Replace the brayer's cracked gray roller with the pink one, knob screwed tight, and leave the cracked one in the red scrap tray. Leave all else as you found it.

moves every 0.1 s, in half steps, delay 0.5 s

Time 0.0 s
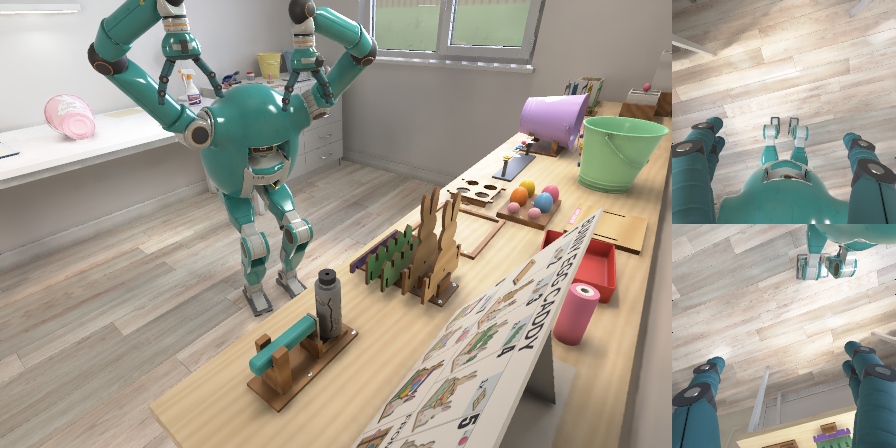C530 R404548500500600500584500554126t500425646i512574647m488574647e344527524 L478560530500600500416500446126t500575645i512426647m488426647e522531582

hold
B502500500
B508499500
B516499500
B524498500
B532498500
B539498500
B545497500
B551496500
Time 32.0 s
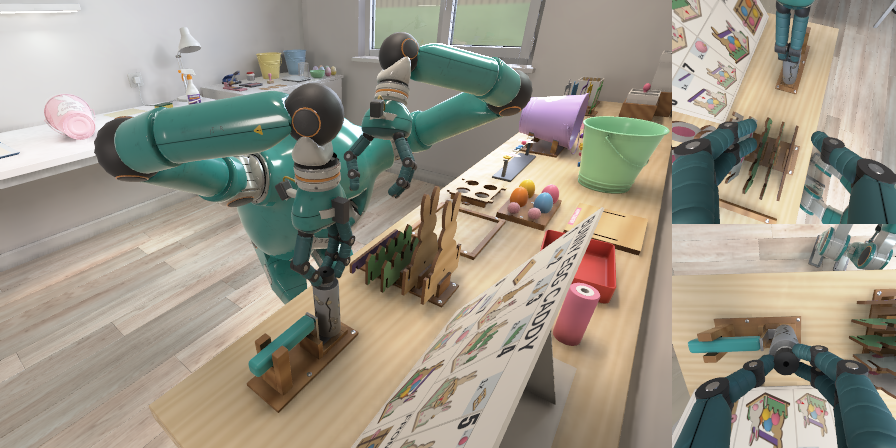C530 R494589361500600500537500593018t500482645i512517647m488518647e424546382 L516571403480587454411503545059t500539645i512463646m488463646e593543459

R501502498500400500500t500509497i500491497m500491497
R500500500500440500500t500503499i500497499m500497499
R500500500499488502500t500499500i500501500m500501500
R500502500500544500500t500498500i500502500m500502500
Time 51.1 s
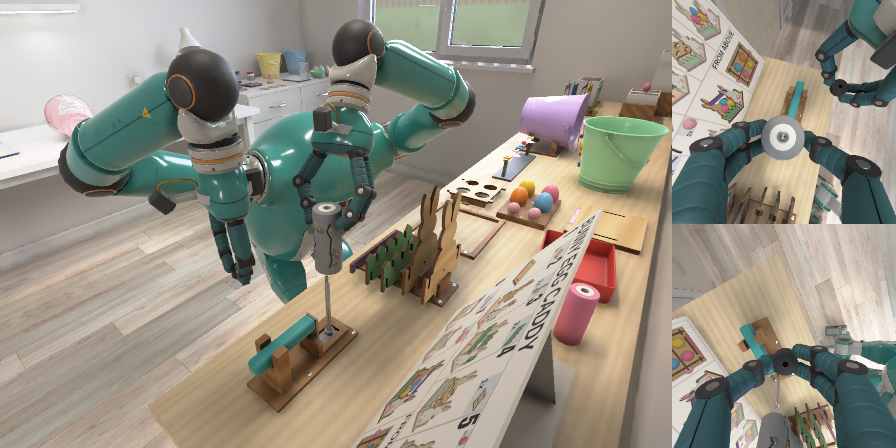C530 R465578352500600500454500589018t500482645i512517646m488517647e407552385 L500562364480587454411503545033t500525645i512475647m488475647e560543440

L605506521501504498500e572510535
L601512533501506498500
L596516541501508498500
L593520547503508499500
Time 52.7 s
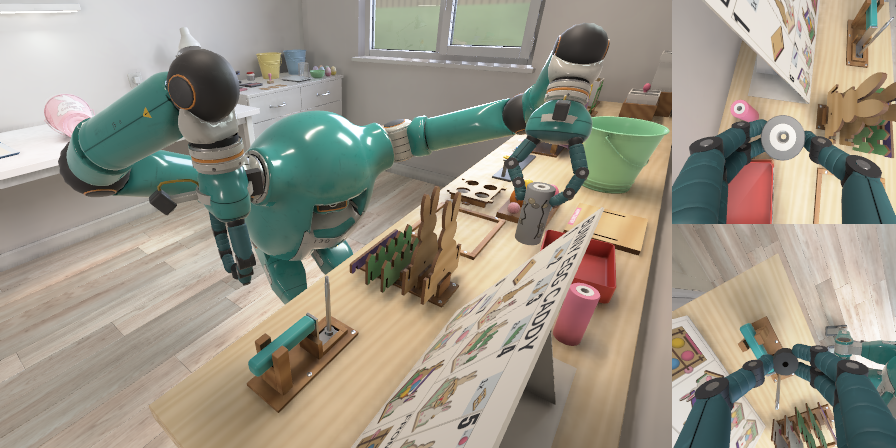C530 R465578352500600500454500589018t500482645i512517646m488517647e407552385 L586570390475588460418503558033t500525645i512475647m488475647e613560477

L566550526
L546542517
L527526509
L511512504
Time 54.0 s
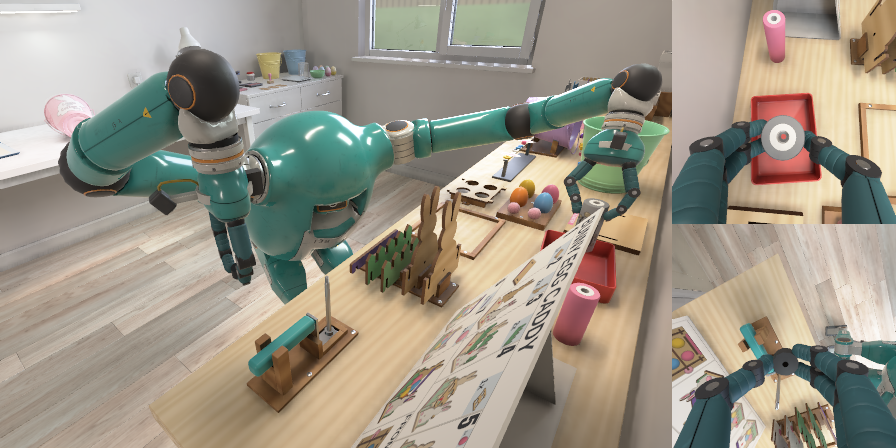C530 R465578352500600500454500589018t500482645i512517646m488517647e407552385 L620587406473588462422503563033t500525645i512475647m488475647e621568493

L500530500
L500520500e499500506
L500516500t500490497i500508498m500508498
L500508500t500497499i500503499m500503499
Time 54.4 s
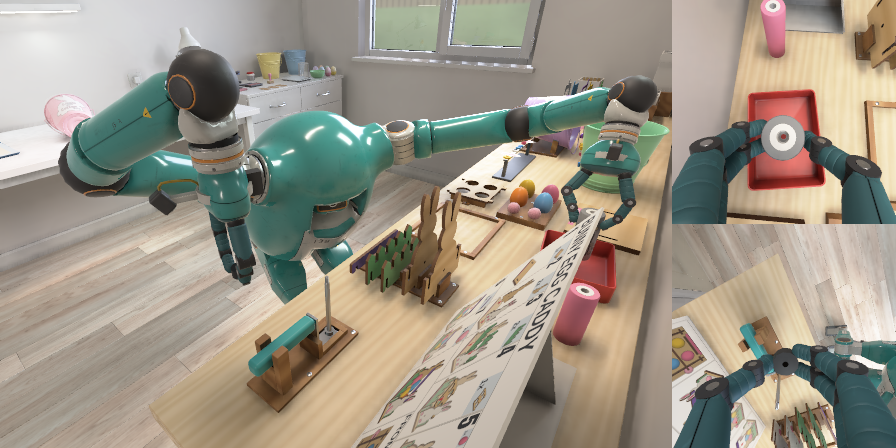C530 R465578352500600500454500589018t500482645i512517646m488517647e407552385 L620595406473588462422503563033t500525645i512475647m488475647e622572496

Lt500501500i500499500m500499500
L500502500t500502500i500498500m500498500
Lt500503500i500497500m500497500
Lt500504500i500496500m500496500
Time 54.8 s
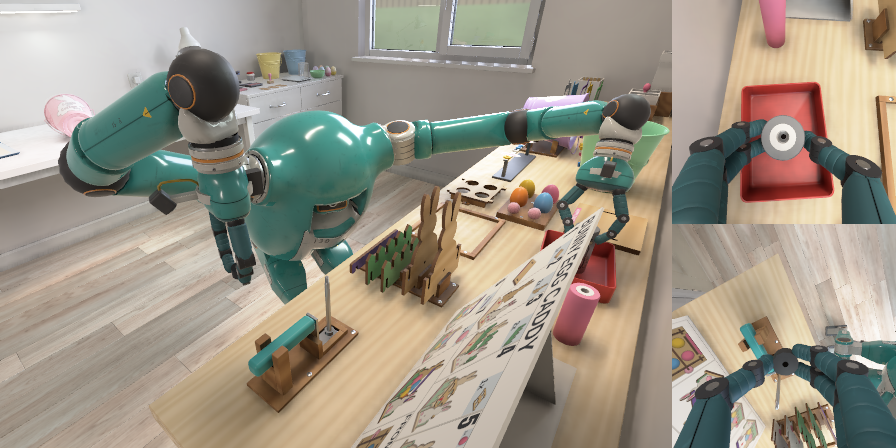C530 R465578352500600500454500589018t500482645i512517646m488517647e407552385 L620601406473588462422503563033t500525645i512475647m488475647e622573497

Lt500508500i500493500m500492500
Lt500506500m500494500
hold
hold
hold
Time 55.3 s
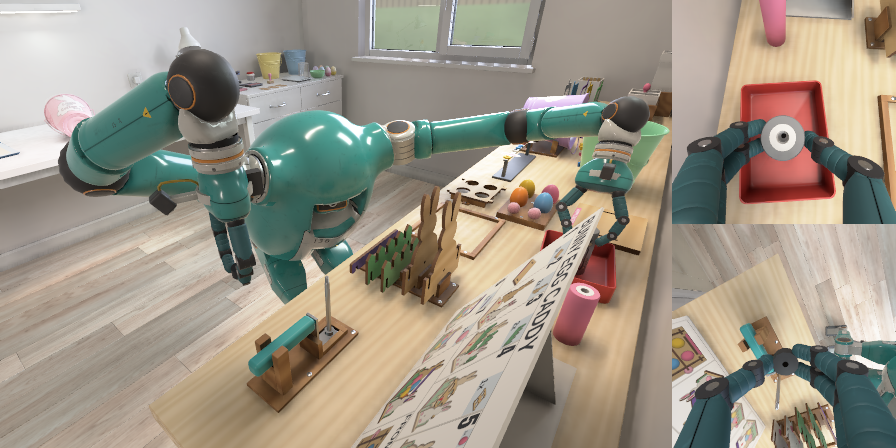C530 R465578352500600500454500589018t500482645i512517646m488517647e407552385 L620601406473588462422503563040t500529645i512472647m488472647e622573497

hold
L504488505t500503500i500497500m500497500
L507474511
L514454520t500503500m500497500
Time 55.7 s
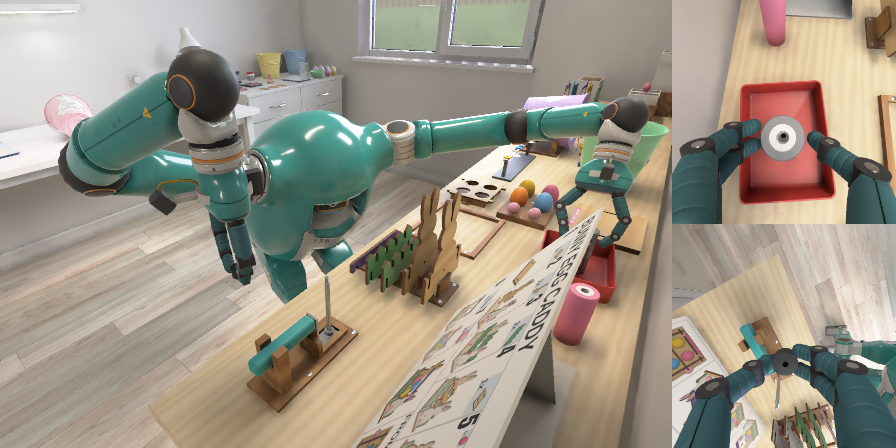C530 R465578352500600500454500589018t500482645i512517646m488517647e407552385 L620601406473588462422503563051t500535645i512466647m488466647e622573497

L515438522
L498434499500492500500
L476444470499482502500
L454468444496478502500
L441488427495476501500
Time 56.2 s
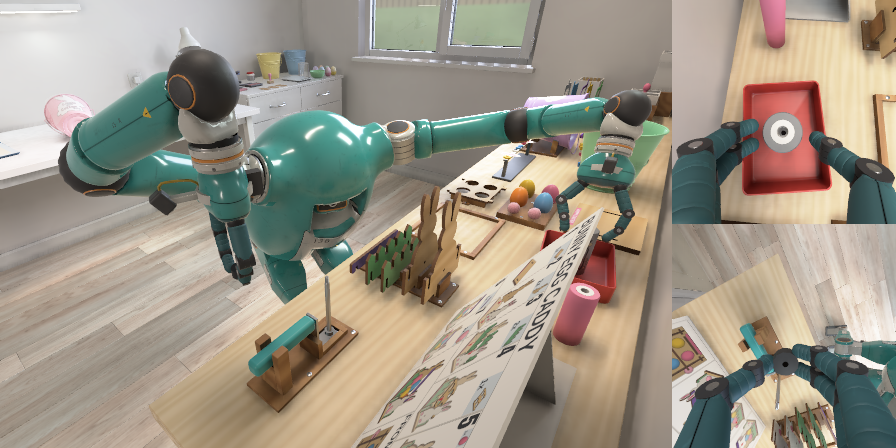C530 R465578352500600500454500589018t500482645i512517646m488517647e407552385 L622595408473588462422503563056t500537645i512464647m488464647e622571498

L436496419497476501500
L436496419496476502500e481490445
L437496420495474501500e477486443
L439498421495476501500e474488441
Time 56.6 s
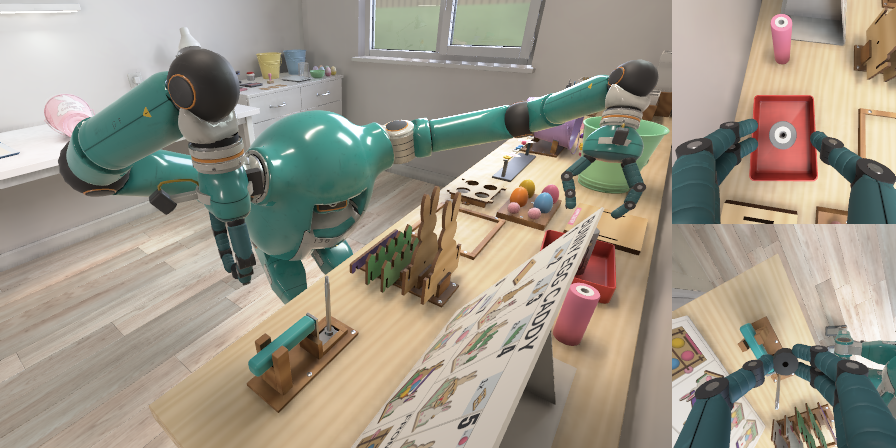C530 R465578352500600500454500589018t500482645i512517646m488517647e407552385 L617584403476588458416503554057t500538645i512464647m488463647e620567493

L448510426496480502500
L458522437497484501500
L476528458
L490522478497498501500
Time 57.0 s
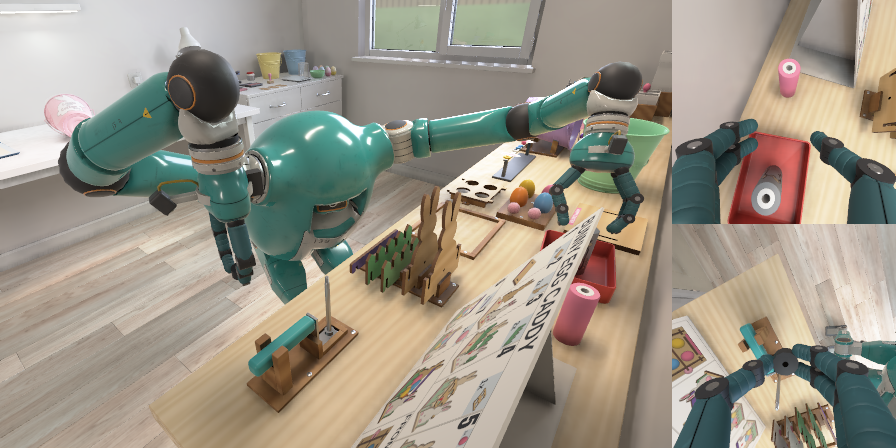C530 R465578352500600500454500589018t500482645i512517646m488517647e407552385 L604583385484586452407503537057t500538645i512464647m488463647e616565480

L498514492
hold
L500500500
hold
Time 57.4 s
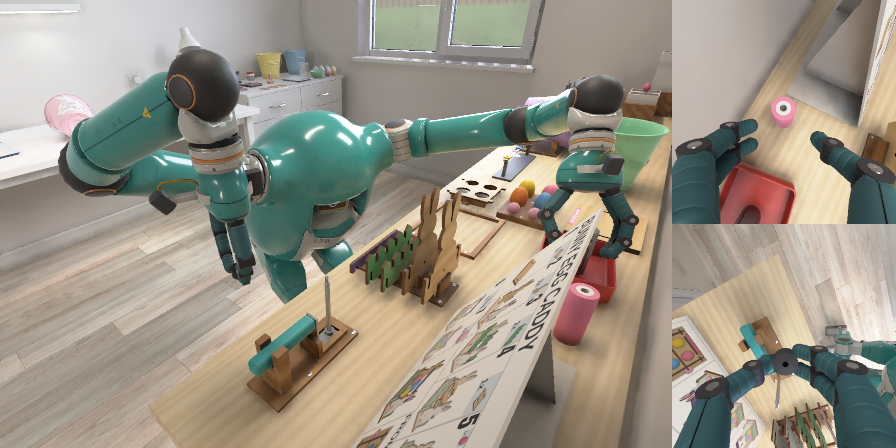C530 R465578352500600500454500589018t500482645i512517646m488517647e407552385 L595587371489585449403503526057t500538645i512464647m488463647e611565469

Lt500499500i500501500m500501500
L500506496t500496500i500503500m500503500
L499516490t500499500i500501500m500501500
L497532482t500496500i500503500m500503500
L498542476t500498500
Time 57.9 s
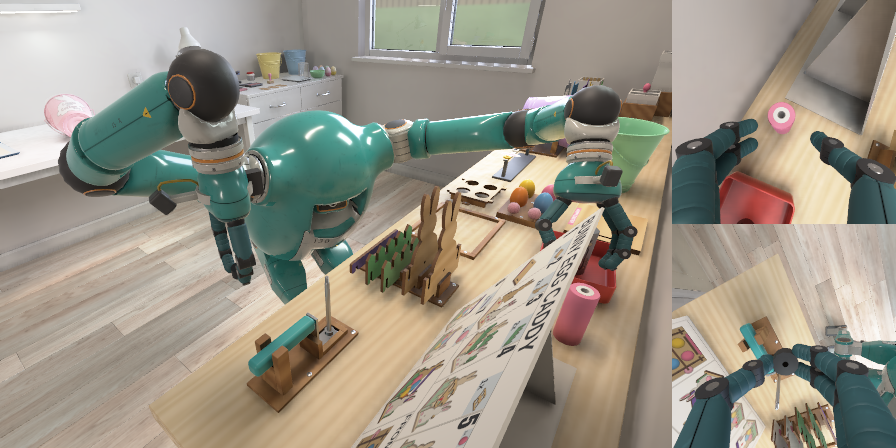C530 R465578352500600500454500589018t500482645i512517646m488517647e407552385 L594588370489585448403503526057t500538645i512464647m488463647e611566469

L497544473t500496500i500503500m500503500
L495538476t500499500i500501500m500501500
L496530484m500501500
L498520487
hold
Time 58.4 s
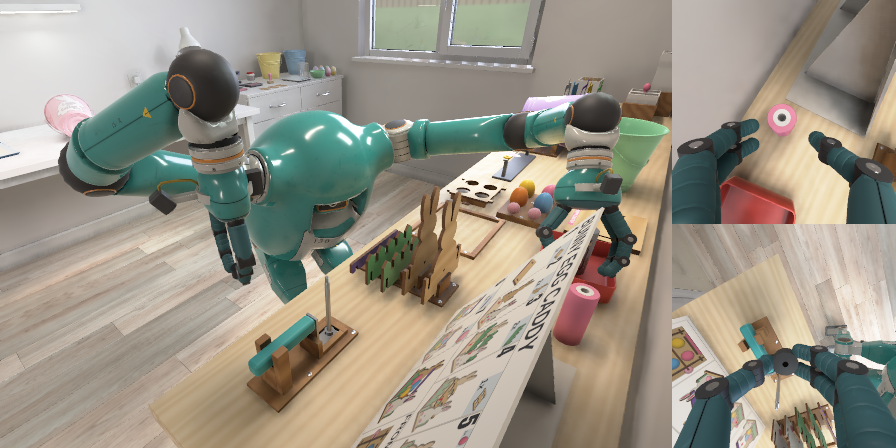C530 R465578352500600500454500589018t500482645i512517646m488517647e407552385 L594595366489585448403503526051t500534645i512466647m488466647e610569466

hold
L500500500t500496500i500504500m500504500
Lt500495500i500505500m500505500
Li500505500m500505500
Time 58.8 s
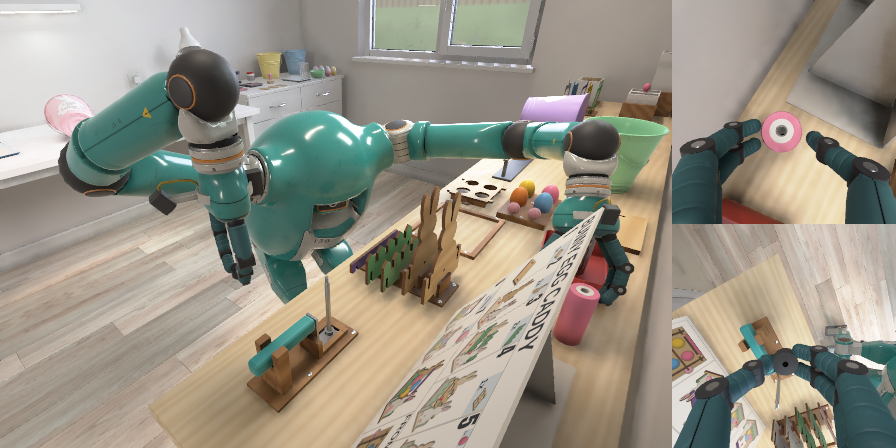C530 R465578352500600500454500589018t500482645i512517646m488517647e407552385 L593601362489585448403503526049t500533645i512467647m488467647e609572464

Lt500495500i500505500m500505500
Lt500495500i500505500m500505500
Lt500495500i500505500m500505500
Lt500499500i500501500m500501500
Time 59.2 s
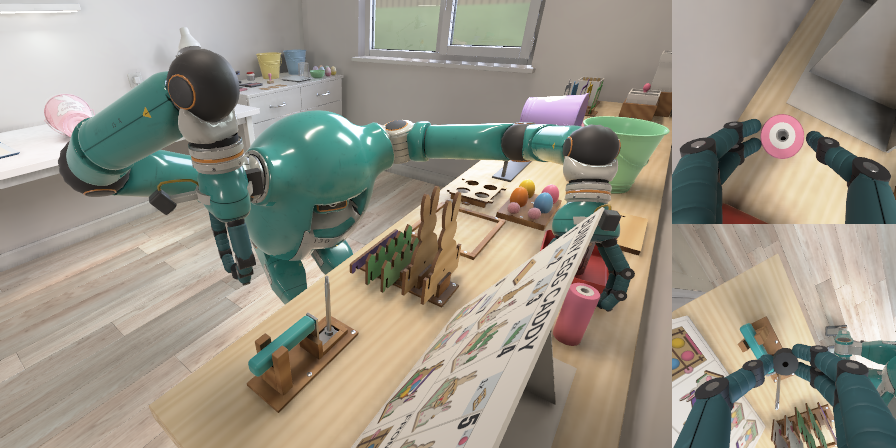C530 R465578352500600500454500589018t500482645i512517646m488517647e407552385 L593601362489585448403503526044t500531645i512470647m488470647e609573463

Lt500494498i500504498m500504498
Lt500489496i500508497m500508497
Lt500486496i500511497m500510497
hold
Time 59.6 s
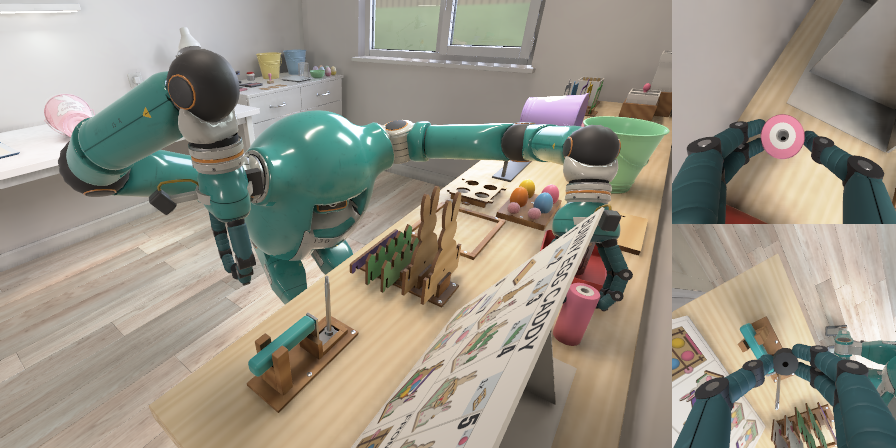C530 R465578352500600500454500589018t500482645i512517646m488517647e407552385 L593601362489585448403503526036t500527646i512474647m488474647e609573463

Lm500510498
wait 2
L500488500
L500470500
L500444500
L500420500
L500404500
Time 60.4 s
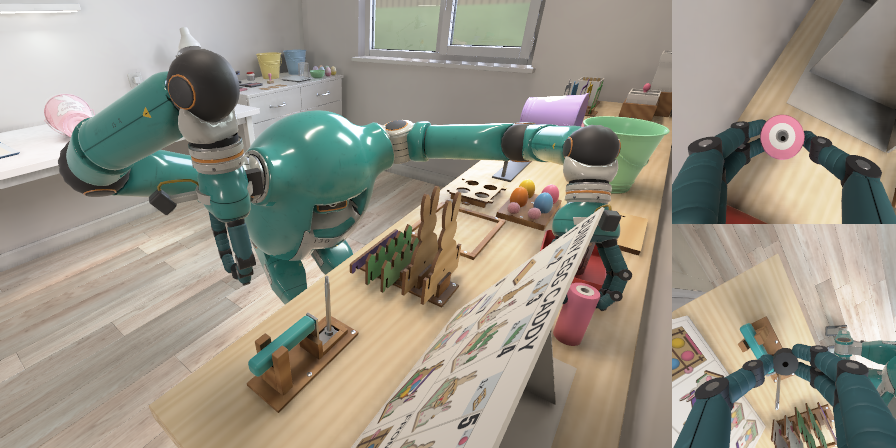C530 R465578352500600500454500589018t500482645i512517646m488517647e407552385 L593601362489585448403503526034t500525645i512475646m488475646e609573463

L499398502
L496396502
L489400507
L459424523501504498500
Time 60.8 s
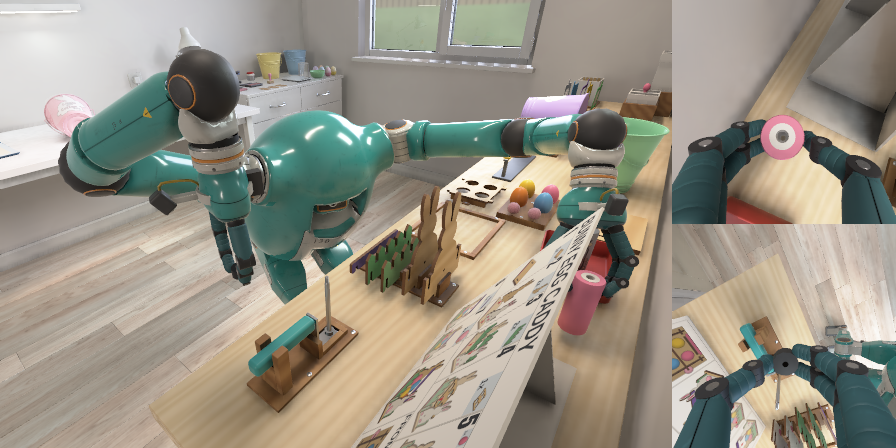C530 R465578352500600500454500589018t500482645i512517646m488517647e407552385 L593590362489585448403503526034t500525645i512475646m488475646e607567462

L431452539501506498500
L416474546503508499500
L411484543502508501500
L403490532502508501500e496484507
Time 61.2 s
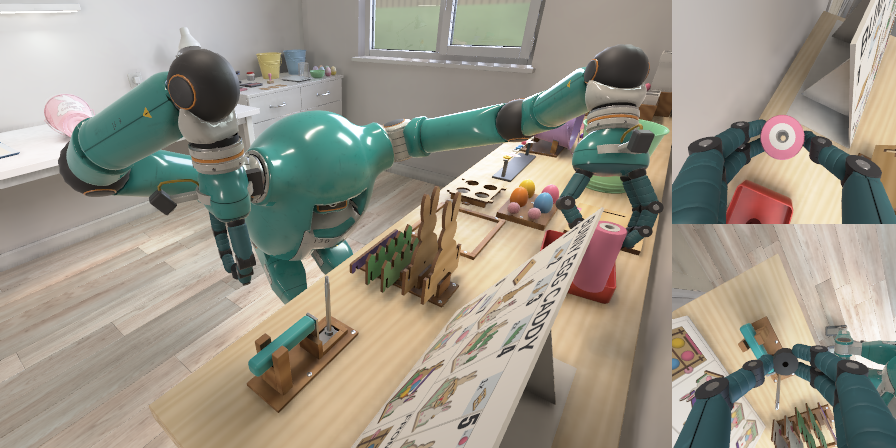C530 R465578352500600500454500589018t500482645i512517646m488517647e407552385 L592568363489585448403503526034t500525645i512475646m488475646e599556458

L399494518502506501500
L394500504502506501500
L397502491500506500500
L398504485500506500500
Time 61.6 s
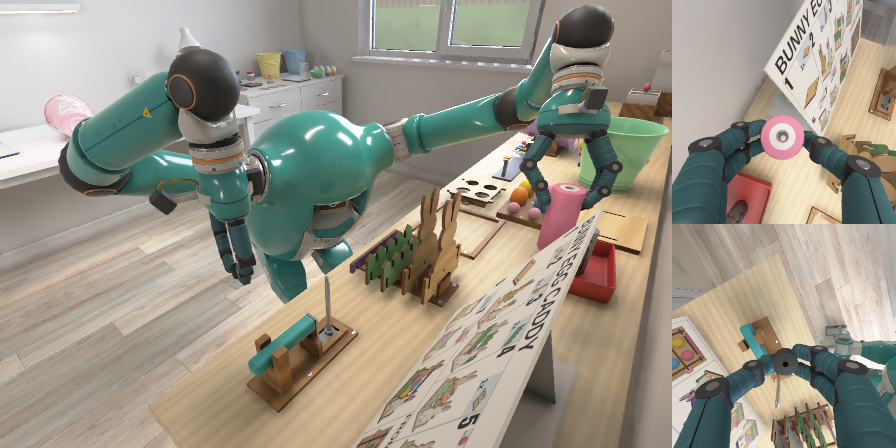C530 R465578352500600500454500589018t500482645i512517646m488517647e407552385 L572560373486585450405503532034t500525645i512475646m488475647e600552461

L398506485500506500500
L396506484502506501500
L396504484502506501500
L398504485500506500500
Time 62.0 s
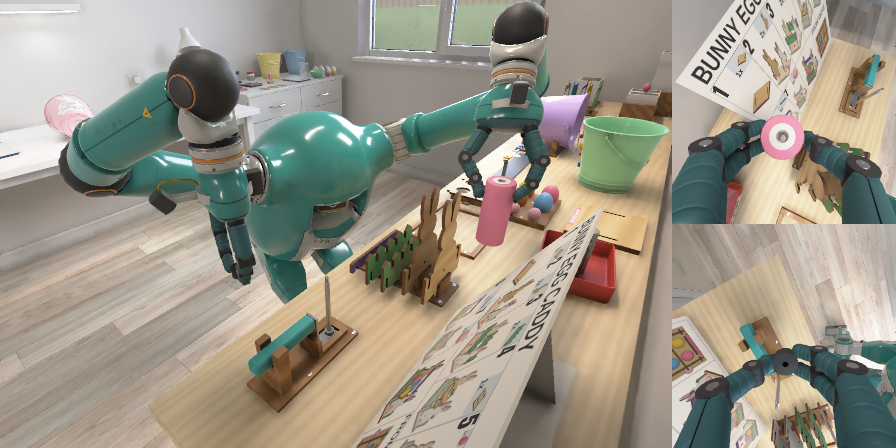C530 R465578352500600500454500589018t500482645i512517646m488517647e407552385 L552561373484586451406503535034t500525645i512475646m488475647e594549457

L398506485500506500500
L398506485500504500500
L399506483500504500500
L405504485500506500500
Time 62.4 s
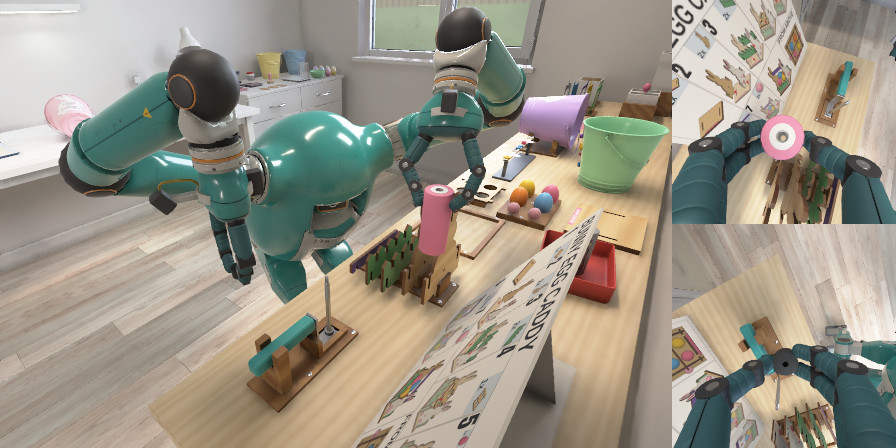C530 R465578352500600500454500589018t500482645i512517646m488517647e407552385 L527562369482586453408503540034t500525645i512475646m488475647e582546448

L417508487
L447514492500502500500
L476518498
L496512500
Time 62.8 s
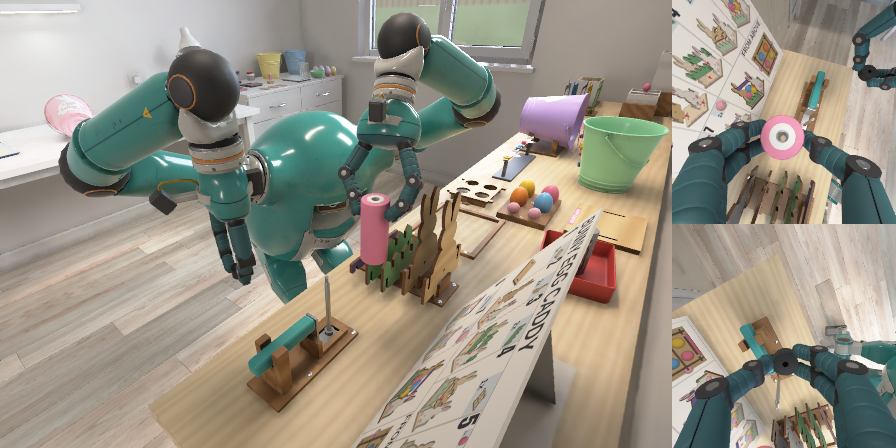C530 R465578352500600500454500589018t500482645i512517646m488517647e407552385 L507563366481587454410503543034t500525645i512475646m488475647e566544441

hold
hold
hold
L503510499497500501500
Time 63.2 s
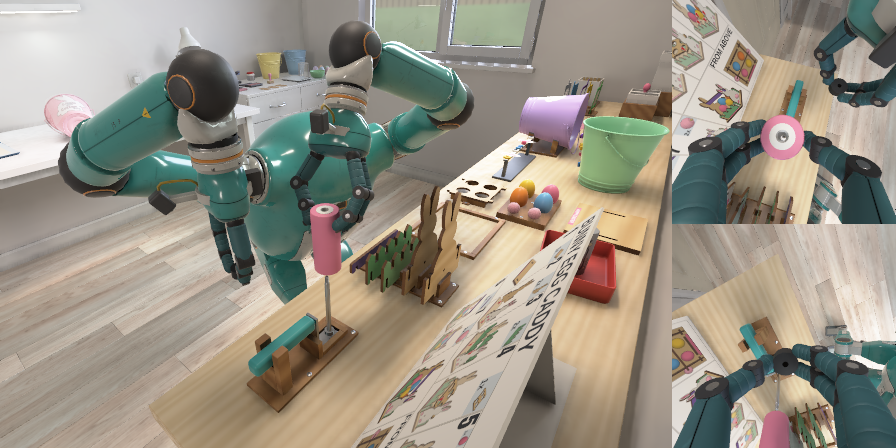C530 R465578352500600500454500589018t500482645i512517646m488517647e407552385 L494566364480587455411503545034t500525645i512475646m488475647e556545438

L503522499
L503528499499500502500
L500532500
L500546500
L499560502
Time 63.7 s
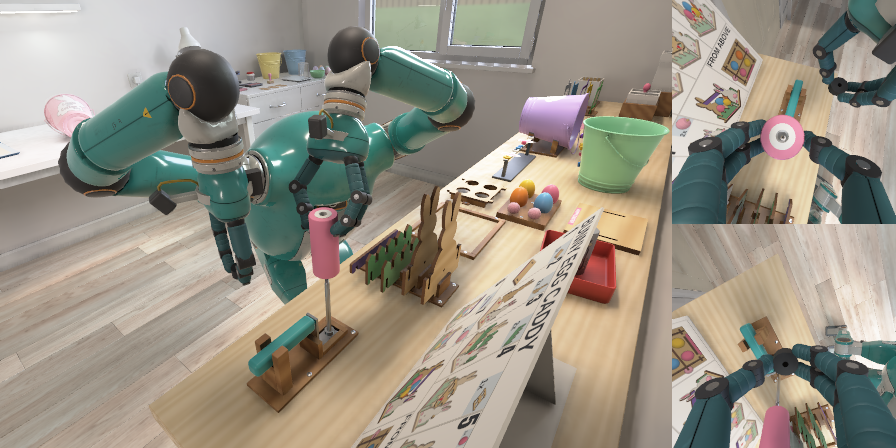C530 R465578352500600500454500589018t500482645i512517646m488517647e407552385 L494567364480587454411503545034t500525645i512475646m488475647e557546438

L499570502
L500572500e518530492
L500566500e518524497
L500556500
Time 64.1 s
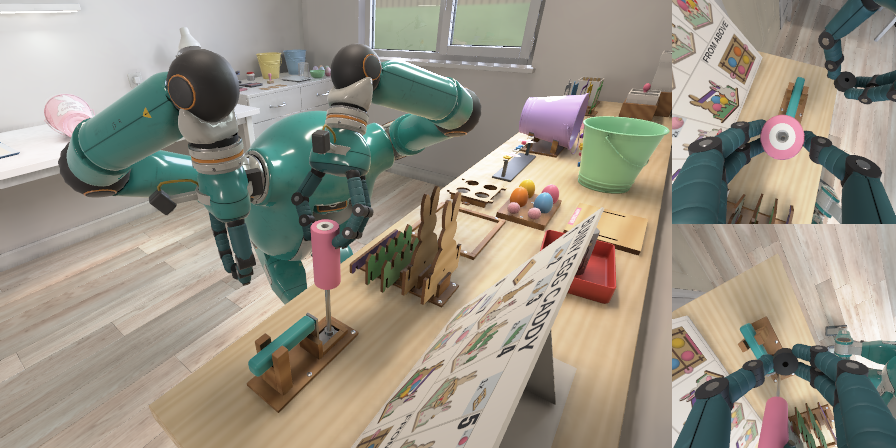C530 R465578352500600500454500589018t500482645i512517646m488517647e407552385 L495576364479586453410503544034t500525645i512475646m488475647e561550437

L499540502
L500526500
L500510500
hold
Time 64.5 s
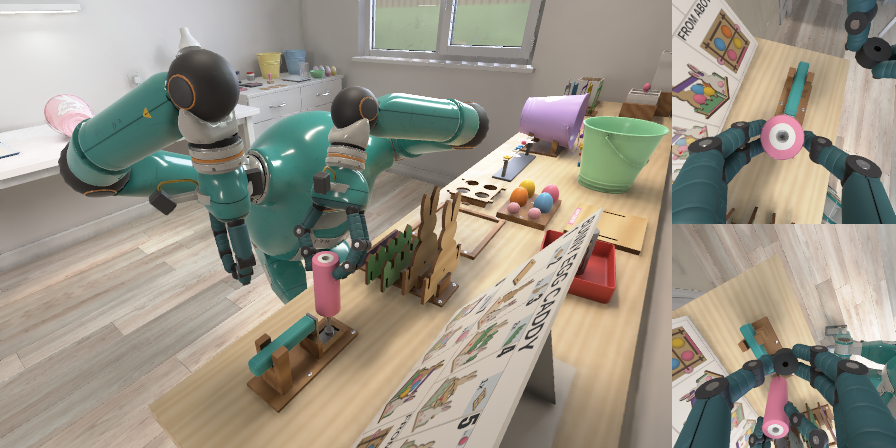C530 R465578352500600500454500589018t500482645i512517646m488517647e407552385 L495589364479586454410503544034t500525645i512475646m488475647e565556435

hold
L500502500t500490497i500507498m500508498
Lt500497499i500502499m500503499
Lt500501500i500499500m500499500
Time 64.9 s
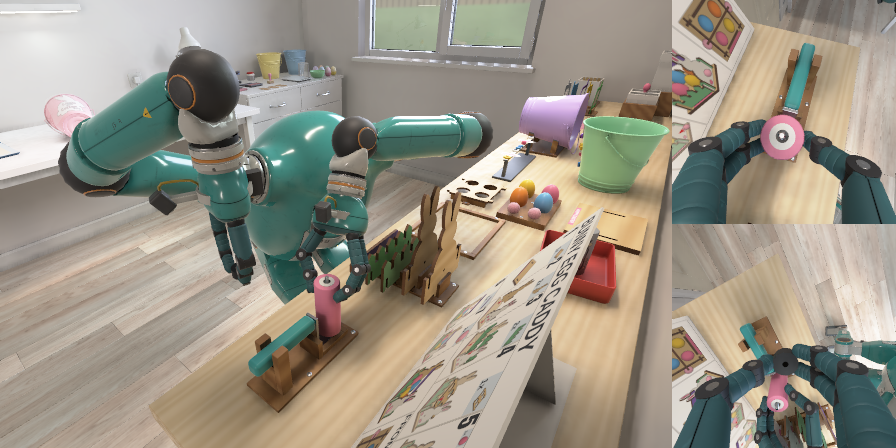C530 R465578352500600500454500589018t500482645i512517646m488517647e407552385 L495597364479586453410502544034t500525645i512475646m488475647e566559435

L500500500
L502492504t500502500i500498500m500498500
L505480512t500503500i500497500m500497500
L509458524t500508500i500492500m500492500
R502498501 L517442535t500509500i500492500m500492500
R510498503500496500500 L527438550
R521498508500492500500 L532442565
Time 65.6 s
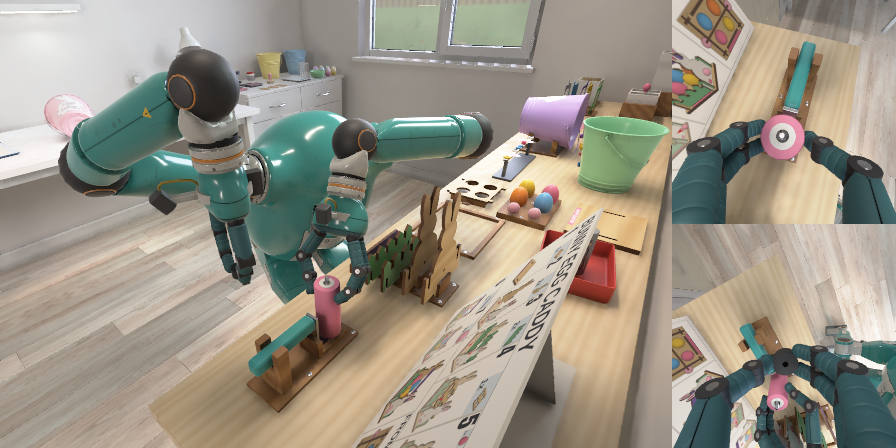C530 R465578352500600500454500589018t500482645i512517646m488517647e407552385 L495597364479586454410502544037t500528645i512473646m488473647e566559435

R539498516500486500500 L537450572
R557498521500480500500 L539458576
R573496526500474500500e551486488 L542462580
R580496530500470500500 L541464577
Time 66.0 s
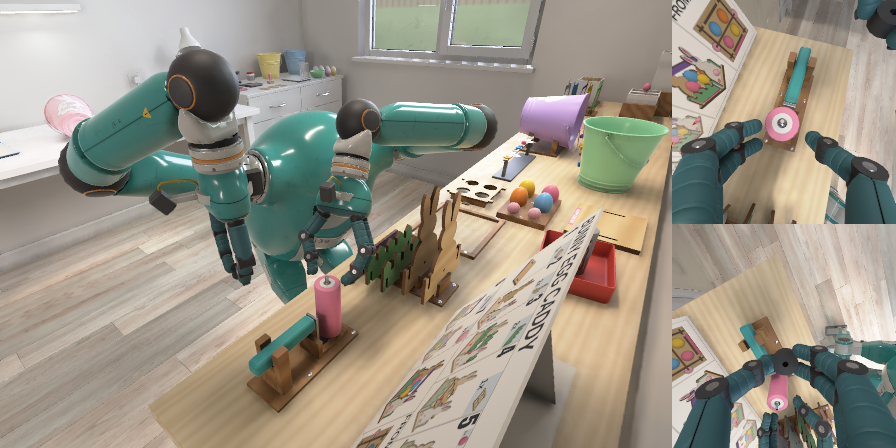C530 R466578352500600500453500588018t500482645i512517646m488517647e407552385 L498587370479586453410503544052t500535645i512466646m488466647e572553439

R582496531500468500500 L538466570
R575498530500470500500 L531470562
R557512521500478500500 L521478544
R535522511501488498500 L513488526
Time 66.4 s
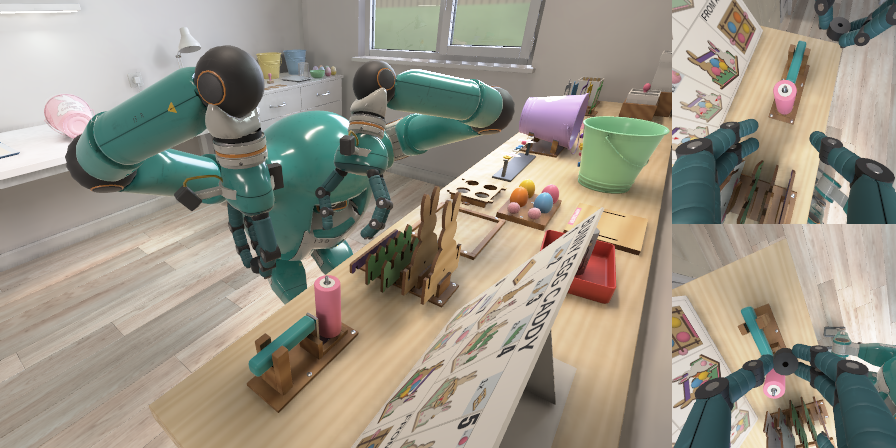C530 R476578356500600500443500582018t500482645i512517646m488517647e415549383 L506577387479586453410503544055t500537645i512464646m488465647e583548448

R516526505501494498500 L506496510
R503524502
R500514500 L500500500
R500504500
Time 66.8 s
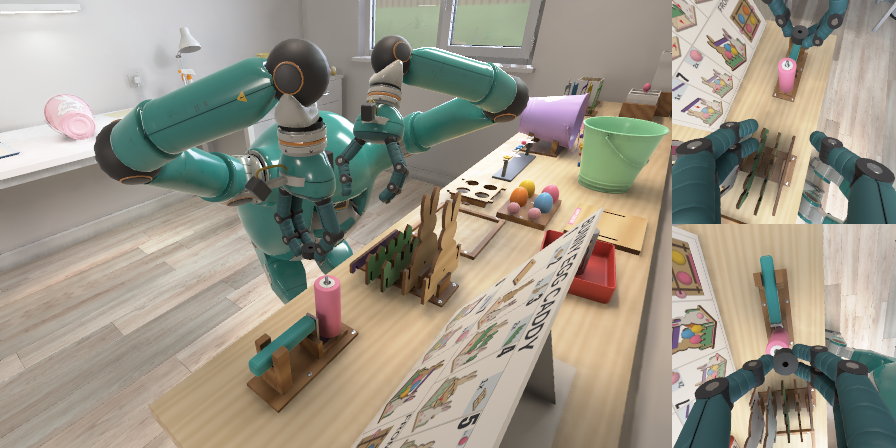C530 R493577362500600500426500567018t500482645i512517646m488517647e427546382 L514570401479586453410503544056t500537645i512464646m488465647e591545456

hold
hold
hold
R498502499
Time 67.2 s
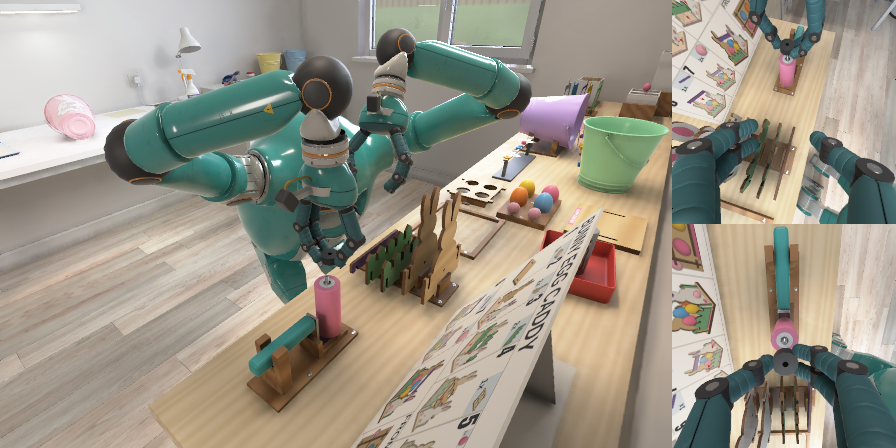C530 R496583363500600500423500564018t500482645i512517646m488517647e427547381 L515569404480586453410503544056t500537645i512464646m488465647e592545457

R498506496
R496508495
R496508495
R496506495
R496506495
R496506495
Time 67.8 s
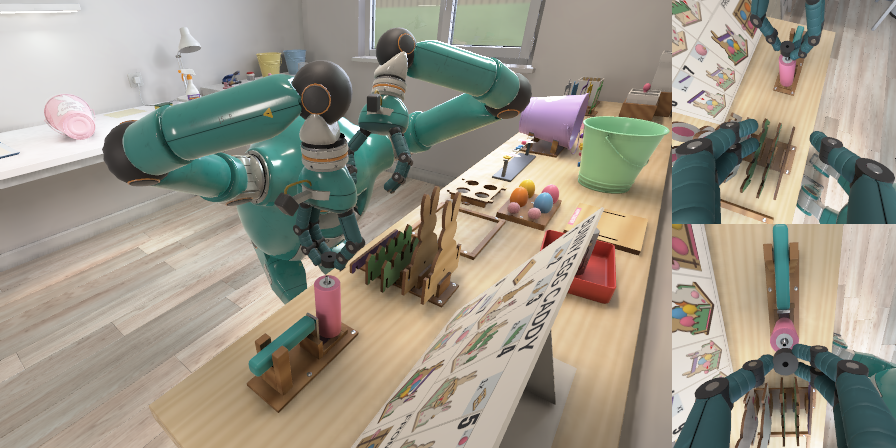C530 R496583363500600500423500564018t500482645i512517646m488517647e427547381 L515569404480586453410503544056t500537645i512464646m488465647e592545457

R498508496
R498510499
R500510500
R500510500
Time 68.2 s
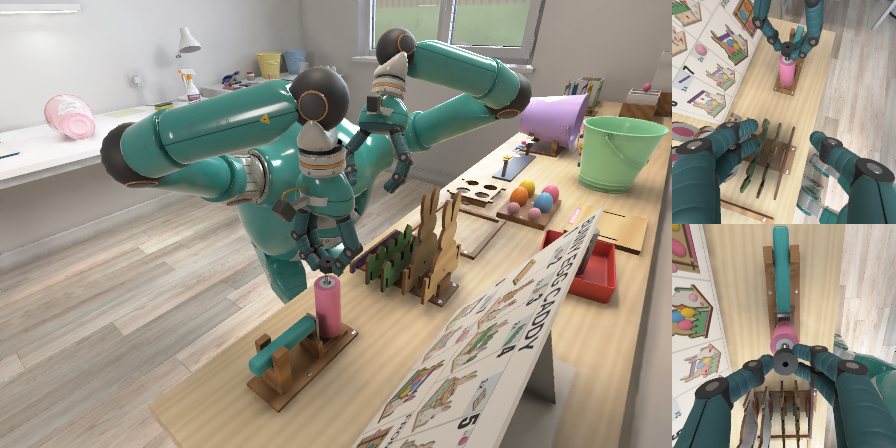C530 R495585362500600500423500564018t500482645i512517646m488517647e426547381 L515569404480586453410503544056t500537645i512464646m488465647e592545457

R500510500
R500510500
R500510500
R500506500
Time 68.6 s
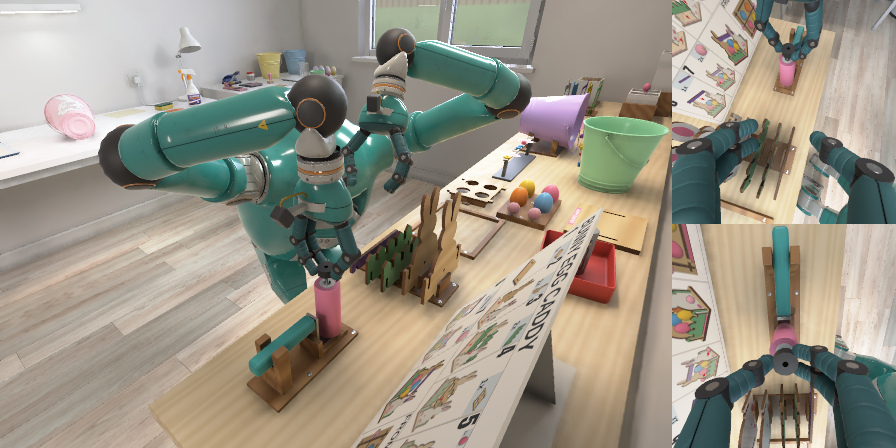C530 R494587362500600500423500564018t500482645i512517646m488517647e425548381 L515569404480586453410503544056t500537645i512464646m488465647e592545457

hold
R500500500
hold
hold
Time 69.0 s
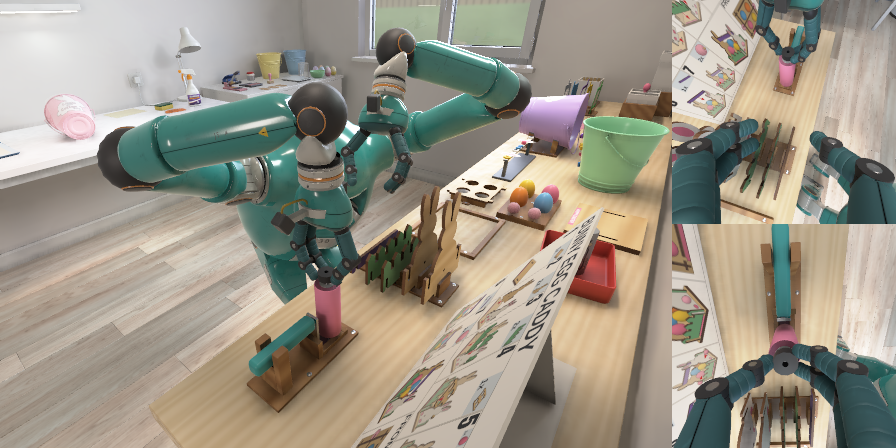C530 R494589362500600500423500564018t500481645i512517646m488517647e425549381 L515569404480586453410503544056t500537645i512464646m488465647e592545457

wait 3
R500502500500516500500
R500502500500536500500
R498502499500566500500
R498502499502592501500
R498502499502602501500
R497502498500606500500
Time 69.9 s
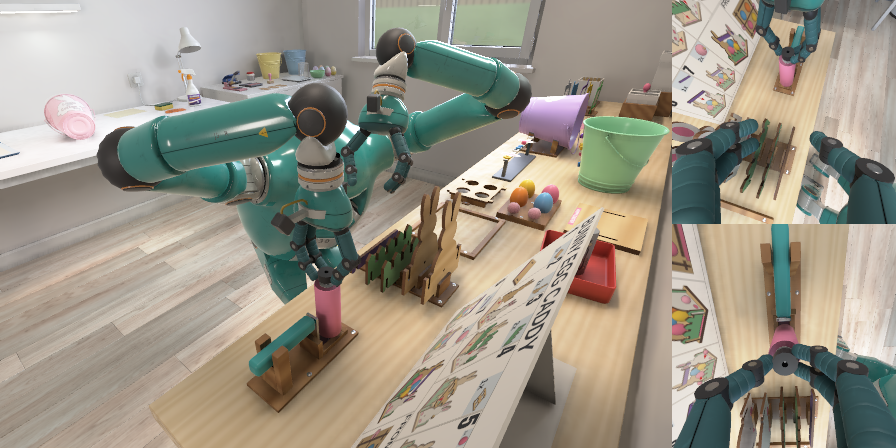C530 R494589362500600500426500567018t500481645i512516646m488517647e425549381 L515569404480586453410503544056t500537645i512464646m488465647e592545457

R496502500500608500500e496498502
R496502500500606500500
R497502501500606500500
R497502501502606501500
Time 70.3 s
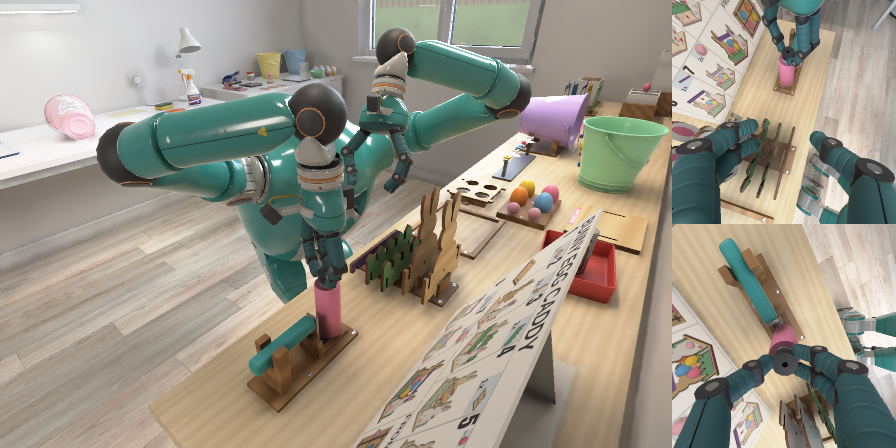C530 R494589362500600501478499598018t500481645i512516646m488517647e424547382 L515569404480586453410503544056t500537645i512464646m488465647e592545457

R497502501502608501500
R497502501500608500500e496496502
R497502501500606500500
R497502501500606500500
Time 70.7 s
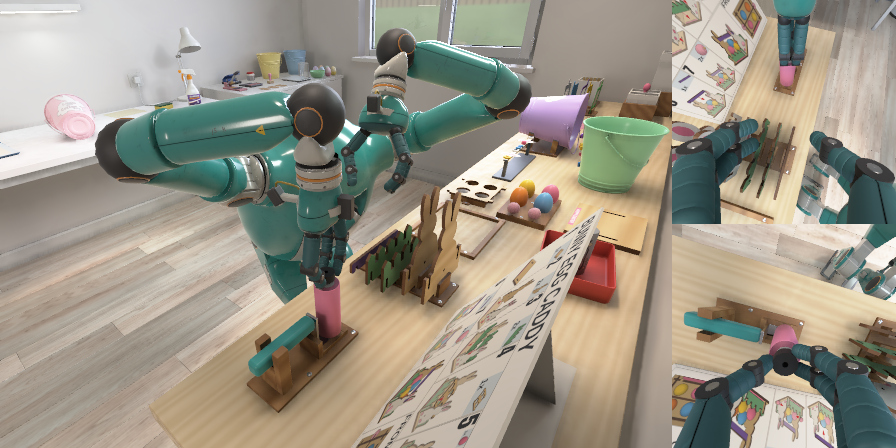C530 R494589362500600500555500583018t500481645i512516646m488517647e424545383 L515569404480586453410503544056t500537645i512464646m488465647e592545457

R497502501502606501500
R499502502502606501500
R499502502500606500500
R499502502500608500500e500494504
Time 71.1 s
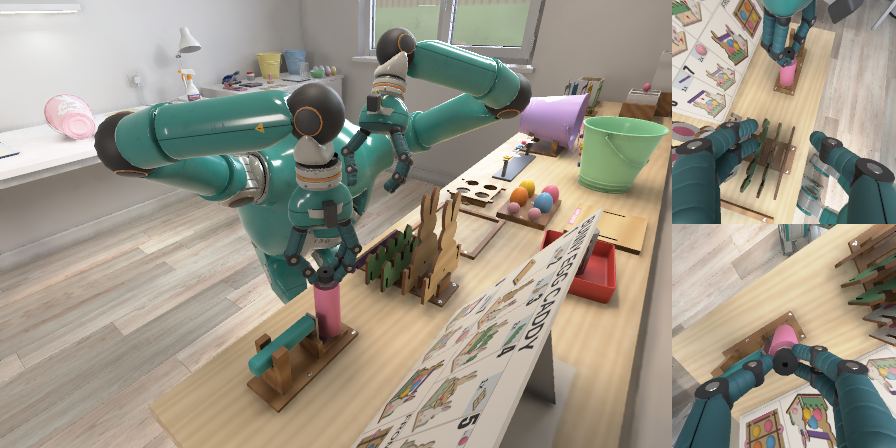C530 R493589362500600500598500517018t500481645i512517646m488517647e423544384 L515569404480586453410503544056t500537645i512464646m488465647e592544457

R500502500500608500500
R502502501502606501500
R502502501502606501500
R503502499500606500500
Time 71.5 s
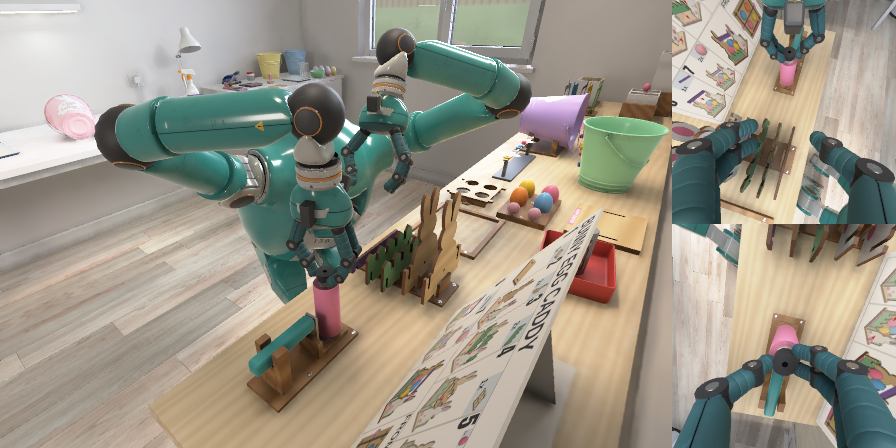C530 R494589363500600500581500442018t500481645i512516646m488517647e423541386 L515569404480586453410503544056t500537645i512464646m488465647e592545457

R503502499501606498500e501492505
R503502499501606498500
R503502499500606500500
R504502500500606500500e504498500
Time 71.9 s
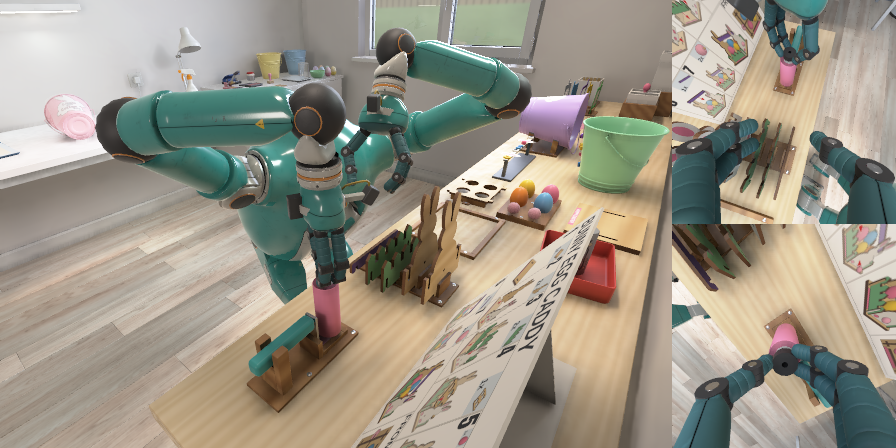C530 R494589363500600500503500400018t500481645i512516646m488517647e424539387 L515569404480586453410503544056t500537645i512464646m488465647e592545457

R503502499500606500500
R501502498502598501500t500509497i500493498m500492497
R500500500500560500500t500503499i500497499m500497499
R502500501500514500500t500499500i500501500m500501500
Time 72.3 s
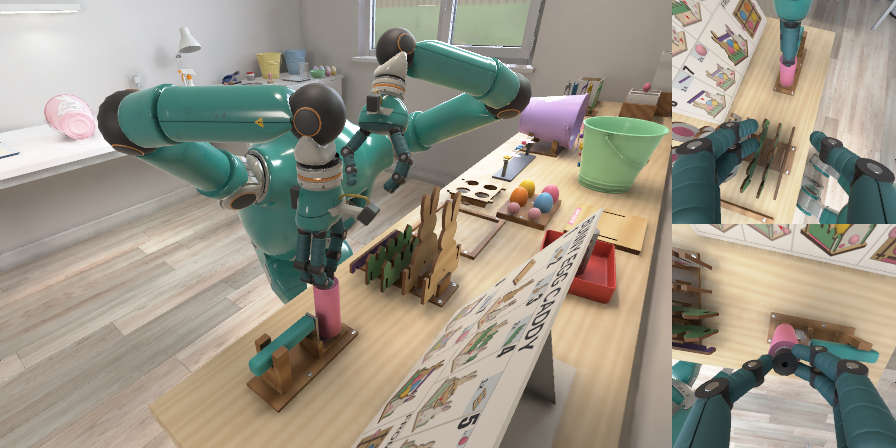C530 R494589362500600500438500421018t500481645i512516646m488517647e425536389 L515569404480586453410503544056t500537645i512464646m488465647e592544457

R499500502500460500500t500498500i500502500m500502500
R499500502500418500500t500497500i500503500m500503500e494518487
R499500502500400500500t500496500i500504500m500504500
R497500501500396500500t500496500i500505500m500505500
